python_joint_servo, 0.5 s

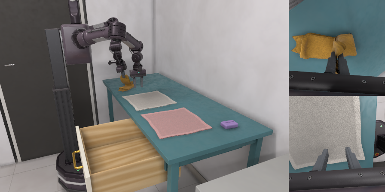R joints 109 54 -126 113 -67 2 56, 428 -256 926, 0 0 -100, -100 0 0, 40. L joints 107 1 -122 112 -75 -5 163, 396 59 925, 26 28 -92, 52 77 38, 5. Torso joints 773. Base. Camera 16 -1658 1383, 29 89 -35, 95 -32 -3
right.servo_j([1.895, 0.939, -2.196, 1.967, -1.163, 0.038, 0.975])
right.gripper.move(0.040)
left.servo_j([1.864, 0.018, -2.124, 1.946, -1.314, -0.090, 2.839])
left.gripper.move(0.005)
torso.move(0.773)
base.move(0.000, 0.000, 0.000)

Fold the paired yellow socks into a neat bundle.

right.servo_j([1.899, 0.938, -2.193, 1.969, -1.167, 0.042, 0.978])
left.servo_j([1.703, -0.279, -2.197, 1.725, -1.352, -0.154, 2.806])
left.gripper.move(0.001)
torso.move(0.771)
